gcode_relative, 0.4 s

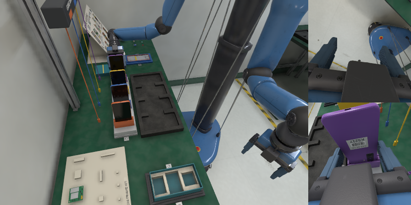R 450 -337 144, 39 84 -39, 91 -42 0, 76. L 345 460 182, 0 0 -100, 0 -100 0, 94. Base. Camera 778 427 713, -42 -53 -73, -80 60 3

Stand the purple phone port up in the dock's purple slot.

T1 G91 G1 X-0.2 Y-0.2 Z-18.9 A0.0 B0.0 C0.0 S60.0
